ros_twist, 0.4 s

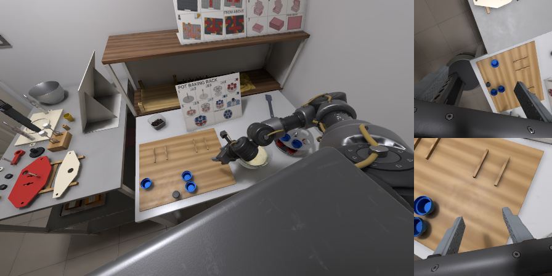R 410 -236 879, 51 23 -83, 44 -90 3, 63. L 460 300 1242, 0 0 -100, 72 -69 0, 110. Base. Head -26 54. Camera 116 -32 1510, 53 -25 -81, -43 -90 0

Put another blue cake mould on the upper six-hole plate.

right_twist: {linear: {x: -0.003, y: 0.232, z: -0.055}, angular: {x: -0.15, y: 0.25, z: 0.43}}
right_gripper: {position: 0.063}
left_twist: {linear: {x: 0.000, y: 0.000, z: 0.000}, angular: {x: 0.00, y: 0.00, z: 0.00}}
left_gripper: {position: 0.110}
cmd_vel: {linear: {x: 0.000, y: 0.000}, angular: {z: 0.000}}
head: {pan: 0.00, tilt: 0.00}
